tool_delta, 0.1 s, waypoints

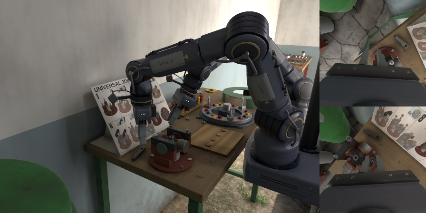R 48 378 903, -46 88 -8, -18 0 98, 18. L -55 369 725, 1 100 0, -18 0 98, 24. Base. Camera 1375, 0 34 94, 100 -1 0

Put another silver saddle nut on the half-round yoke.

R499500502500500500482 L499500500500500501500 B500500500
